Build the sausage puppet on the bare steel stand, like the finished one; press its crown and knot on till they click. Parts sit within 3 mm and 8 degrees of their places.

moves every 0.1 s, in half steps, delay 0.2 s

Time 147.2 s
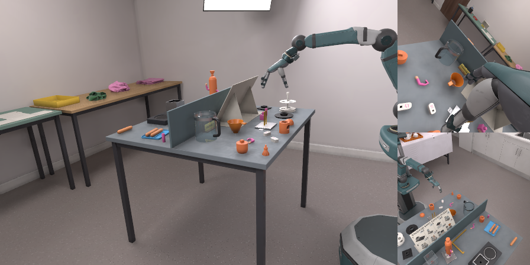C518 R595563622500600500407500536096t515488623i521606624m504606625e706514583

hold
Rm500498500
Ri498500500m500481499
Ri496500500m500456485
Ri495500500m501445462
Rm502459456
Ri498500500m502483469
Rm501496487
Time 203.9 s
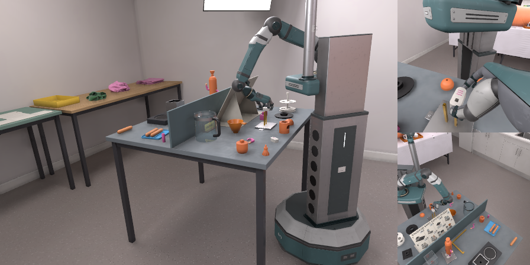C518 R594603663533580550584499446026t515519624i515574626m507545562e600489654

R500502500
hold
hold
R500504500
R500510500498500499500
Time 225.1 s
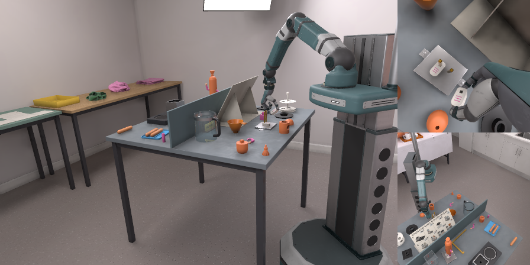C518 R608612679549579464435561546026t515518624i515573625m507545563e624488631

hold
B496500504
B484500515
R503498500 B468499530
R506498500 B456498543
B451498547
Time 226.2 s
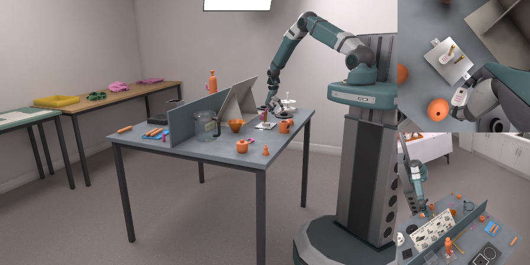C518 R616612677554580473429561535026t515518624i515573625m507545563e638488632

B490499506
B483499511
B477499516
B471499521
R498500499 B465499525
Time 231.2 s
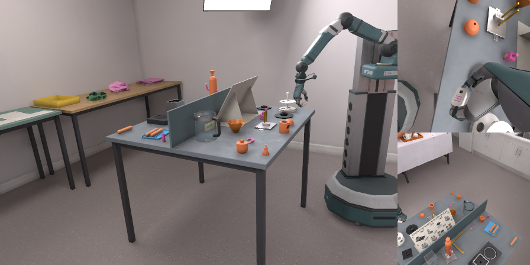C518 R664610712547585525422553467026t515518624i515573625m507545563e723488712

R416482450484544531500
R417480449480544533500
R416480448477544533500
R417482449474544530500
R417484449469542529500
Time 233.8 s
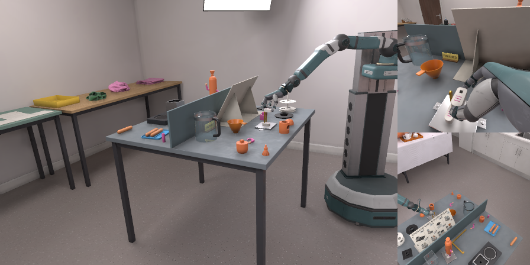C518 R598607671466576444415501553026t515518624i515573625m507545563e713518699

R500540500
R500540500
R500540500
R500538500
R500534500
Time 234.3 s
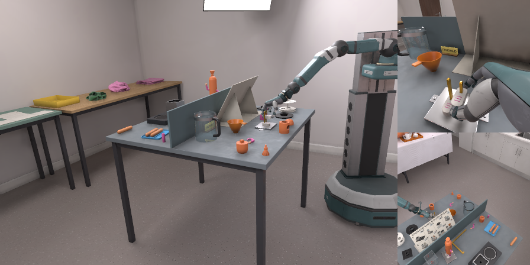C518 R598618671466576444415501553026t515518624i515573625m507545563e712527699

R500528500
R500522500
R502516501
R500508500
hold
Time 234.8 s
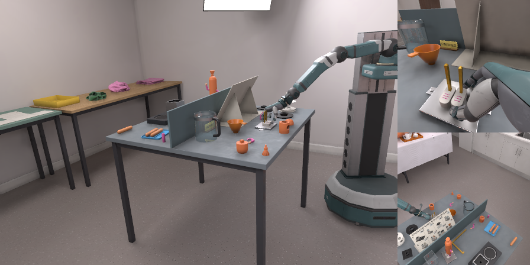C518 R598626671466576444415501553026t515518624i515573625m507545563e712536699

hold
Rt502515497i502486497m500500499
Rt501505499i501495499m500500499
Rt500499500i500501500m500500501
Rt500497500i500503500m500500501
Rt500495500i500505500
Rt500495500i500506500m500499505
Rt500497500m500500506
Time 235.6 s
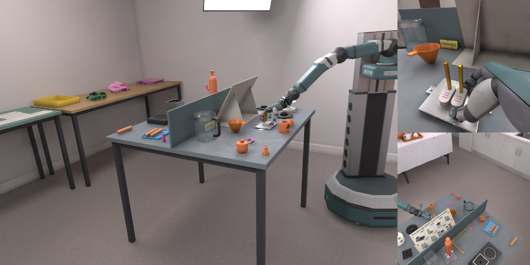C518 R598627671466576444415501553030t515515624i515576625m507545564e712537699

Rt500499500m500500506
Rm500500505
Rm500499504
Rm500499503
hold
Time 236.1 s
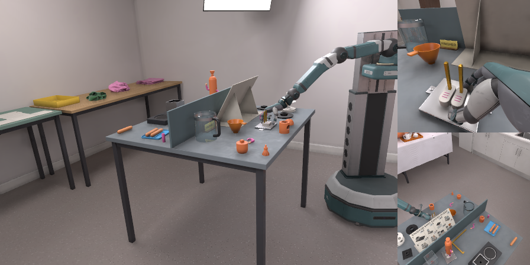C518 R598627671466576444415501553036t515512624i515581625m507544572e712537699

hold
R506486511500502500500
R514472520
R514466523500504500500
R513472519
R508484509
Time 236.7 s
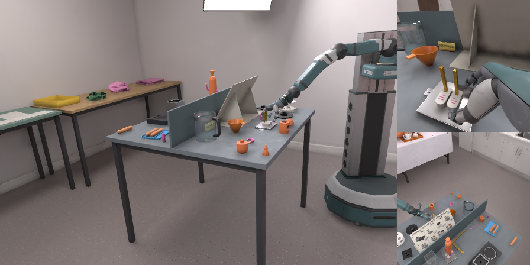C518 R600623674465576445416501554036t515512624i515581625m507543574e711531699

hold
R500500500
hold
R503500500t500506500i500494500
R522498506499502502500t500512500i500488500
R545494513497502503500t500501500i500498500
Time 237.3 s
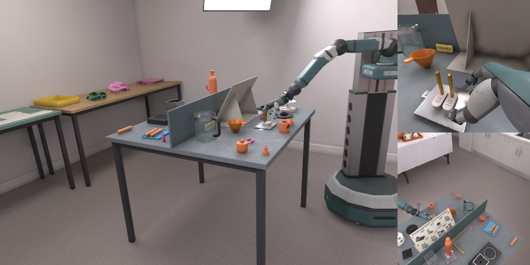C518 R601620676465576445416501555035t515512624i515581625m507543574e712525701

R571490519496504505500t501506500i501495500
R589490522495506503500t500503500i500496500
R598490525495506503500t500504500i500496500
R599490523495506503500t500504500i499498500
R599490523495506503500t500505499i500495499
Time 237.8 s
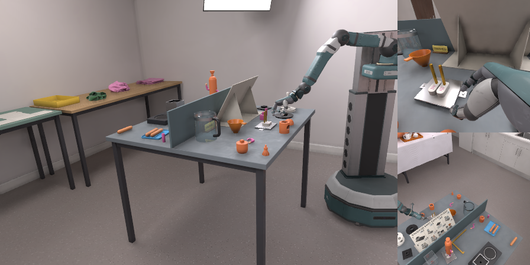C518 R618618681460572444418500558021t515521624i516571625m507543574e713512702

R599490523495506503500t501512498i501488498m500500497
R599490523495506503500t500502500i500498500m499500500
R599490523495506503500t501508499i501493499m500500499
R598490522495506503500t499495501i499507501m500500502
R594492521496506505500i499506501
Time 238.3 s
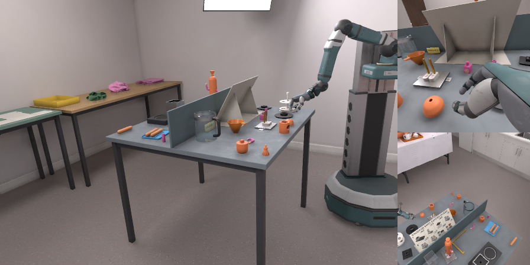C518 R645614688454568443422500563010t516529623i516564624m506543572e718498704

R573494516496504505500
R549496511496504502500
R524498505
hold
hold
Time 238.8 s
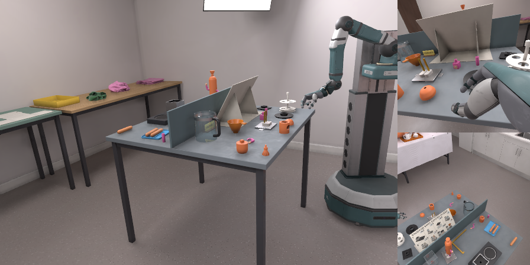C518 R665612693450564442425501566016t515525624i515569625m506543574e720493706

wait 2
R501500498
B503500497
B509500491
B515500484
B521500477
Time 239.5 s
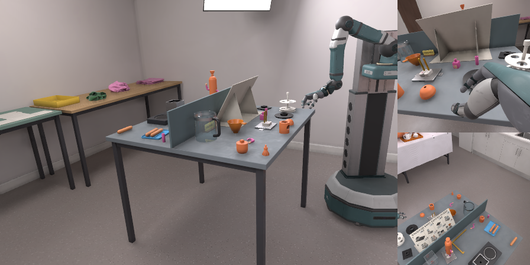C518 R665612693450564442425501566017t515525624i515569625m506543574e720493706

R499500502 B526499471
B532499465
B538499461
B543498456
B547498449
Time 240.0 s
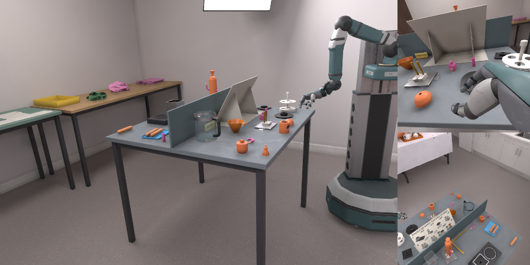C518 R660612694444564447432501573017t515525624i515569625m506543574e716493702

B551497445
B556497441
B560497438
B563496434
B565496429
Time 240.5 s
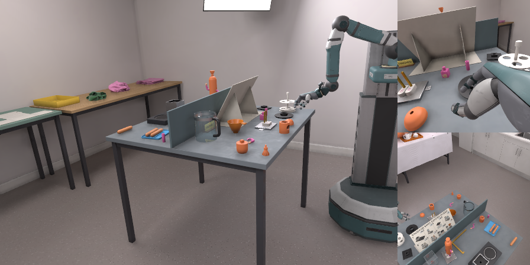C518 R651612695435564460448501585017t515525624i515569625m506543574e707493692

R500500503 B568495428
B570495427
B571495426
B571495425
B572494423
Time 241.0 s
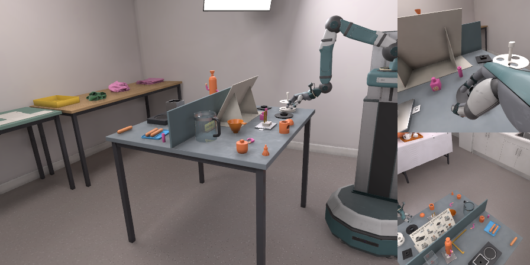C518 R639612701426564479473500596017t515525624i515569625m506543574e693493682

B572494424
B571495427
B569495429
B568495428
B566495430
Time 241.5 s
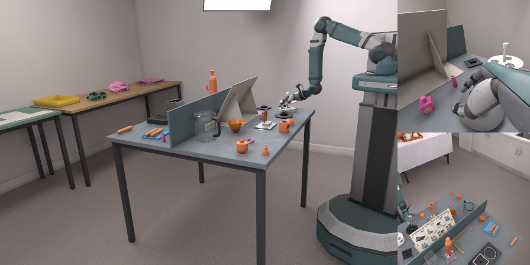C518 R628612709423564501502500600017t515525624i515569625m506543574e674493676

B563495434
B560496438
B556496443
B552496446
B548497451
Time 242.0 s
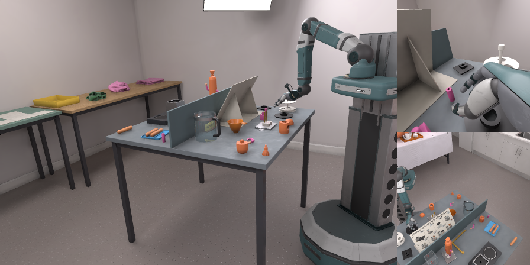C518 R621612720427564522529500596017t515525624i515569625m506543574e656493676

R500500500 B543497458
B538498463
R500500500 B532498469
B527498475
B521499482
